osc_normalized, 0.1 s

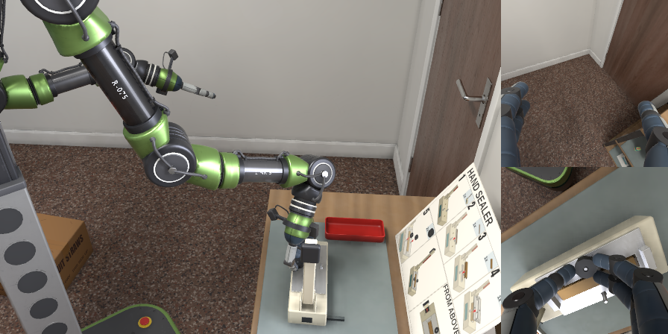R 440 -367 88, -1 0 -100, 89 45 -1, 20, tips 0 -19 145, 12 18 147, -12 17 147. L 470 205 301, 78 26 -57, 31 -95 0, 126, tips 0 75 145, 12 -74 147, -12 -74 147. Base. Camera -88 -1039 1010, 41 69 -60, 84 -54 -3

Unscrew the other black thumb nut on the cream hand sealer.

[0.000, 0.000, 0.000, 0.014, -0.002, 0.345, 0.95, 0.000, 0.026, -0.006, 0.000, -0.019, -0.006, 0.000, -0.020, -0.007, 0.000, 0.000, 0.000, 0.000, 0.000, 0.000, -1.00, 0.000, 0.000, 0.000, 0.000, 0.000, 0.000, 0.000, 0.000, 0.000, 0.000, 0.000, 0.000]
